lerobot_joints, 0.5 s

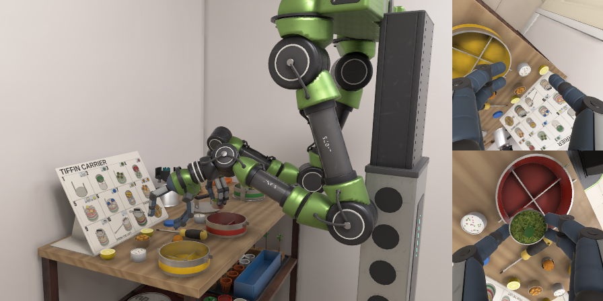R joints -25 11 107 -27 -98 -139, 500 -73 937, -15 -1 -99, -89 44 13, 43, tips 0 -30 145, 12 31 146, -12 29 146. L joints 4 -28 141 -35 -55 -131, 418 312 992, 47 14 -87, 62 65 44, 59, tips 0 39 145, 12 -38 147, -12 -38 146. Torso joints 660. Base. Camera -274 1107 1342, 52 -84 -15, -85 -53 2
{"right_j1.pos": -24.9, "right_j2.pos": 11.1, "right_j3.pos": 106.7, "right_j4.pos": -27.5, "right_j5.pos": -97.8, "right_j6.pos": -139.0, "right_grip.pos": 34, "right_thumb_x.pos": 0.0, "right_thumb_y.pos": -30.3, "right_thumb_z.pos": 144.9, "right_index_x.pos": 11.5, "right_index_y.pos": 30.7, "right_index_z.pos": 146.5, "right_middle_x.pos": -11.5, "right_middle_y.pos": 28.9, "right_middle_z.pos": 146.4, "left_j1.pos": 4.0, "left_j2.pos": -27.7, "left_j3.pos": 141.4, "left_j4.pos": -35.2, "left_j5.pos": -54.9, "left_j6.pos": -131.2, "left_grip.pos": 47, "left_thumb_x.pos": 0.0, "left_thumb_y.pos": 38.6, "left_thumb_z.pos": 145.1, "left_index_x.pos": 11.5, "left_index_y.pos": -37.5, "left_index_z.pos": 146.7, "left_middle_x.pos": -11.5, "left_middle_y.pos": -37.9, "left_middle_z.pos": 146.2, "t1.pos": 660.0, "forward.pos": 0.0, "left.pos": 0.0, "turn_left.pos": 0.0}

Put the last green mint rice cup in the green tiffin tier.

{"right_j1.pos": -7.2, "right_j2.pos": 6.4, "right_j3.pos": 113.0, "right_j4.pos": -30.1, "right_j5.pos": -102.3, "right_j6.pos": -134.8, "right_grip.pos": 22, "right_thumb_x.pos": 0.0, "right_thumb_y.pos": -21.9, "right_thumb_z.pos": 143.1, "right_index_x.pos": 11.5, "right_index_y.pos": 23.3, "right_index_z.pos": 145.3, "right_middle_x.pos": -11.5, "right_middle_y.pos": 22.7, "right_middle_z.pos": 145.4, "left_j1.pos": 4.0, "left_j2.pos": -27.7, "left_j3.pos": 141.4, "left_j4.pos": -35.2, "left_j5.pos": -55.0, "left_j6.pos": -131.1, "left_grip.pos": 47, "left_thumb_x.pos": 0.0, "left_thumb_y.pos": 38.8, "left_thumb_z.pos": 145.1, "left_index_x.pos": 11.5, "left_index_y.pos": -37.5, "left_index_z.pos": 146.7, "left_middle_x.pos": -11.5, "left_middle_y.pos": -38.0, "left_middle_z.pos": 146.2, "t1.pos": 660.0, "forward.pos": 0.0, "left.pos": -0.2, "turn_left.pos": 0.0}
